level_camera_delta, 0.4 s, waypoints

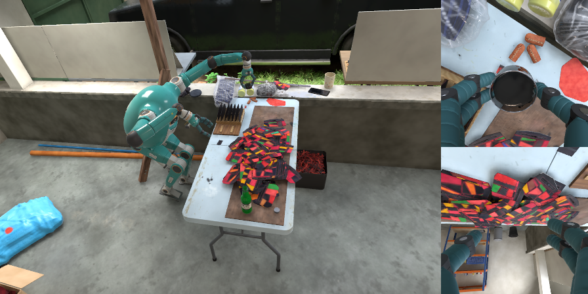R -192 1080 1401, 70 71 -3, 5 0 100, 85, tips 0 -52 146, 12 50 147, -12 50 147. L 88 1138 2001, 0 100 0, 97 0 25, 48, tips 0 32 145, 12 -32 147, -12 -33 147. Base. Camera 1312, -7 66 75, 99 11 0

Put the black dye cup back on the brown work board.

R501501499500500500501t500500500i500501500m500500500 L501500499500500500485t500492499i500505499m500508499 B606510416
